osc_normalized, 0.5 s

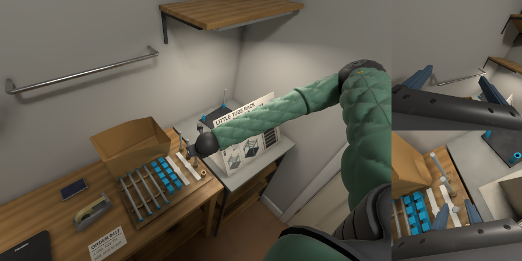R 636 -229 133, 55 2 -84, 3 -100 0, 38. L 621 333 679, 91 -40 -7, -39 -92 6, 110. Base. Head -22 45. Camera 136 -29 810, 65 -26 -71, -37 -93 0

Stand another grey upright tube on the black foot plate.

[0.027, 0.004, -0.040, -0.001, 0.003, 0.006, 1.00, -0.002, -0.001, 0.001, 0.000, 0.000, 0.000, -1.00, 0.000, 0.000, 0.000, 0.000, 0.000]
